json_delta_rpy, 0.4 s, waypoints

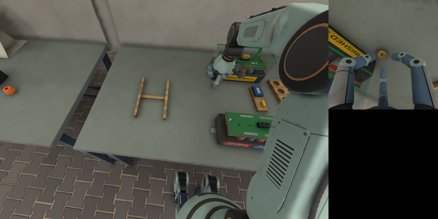R 560 5 906, 12 0 -99, -26 97 -3, 44, tips 0 -30 147, 26 15 146, -26 15 146. Base. Camera 45 218 1417, 50 6 -86, 12 -99 0

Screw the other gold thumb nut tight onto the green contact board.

{"arm": {"position": {"x": -0.7, "y": -1.2, "z": -13.7}, "rotation": {"roll": 0.0, "pitch": -0.1, "yaw": -0.1}, "thumb": {"thumb_x": 0.0, "thumb_y": -0.3, "thumb_z": 0.1}, "index": {"index_x": 0.1, "index_y": 0.1, "index_z": -0.1}, "middle": {"middle_x": 0.0, "middle_y": 0.1, "middle_z": -0.1}}}
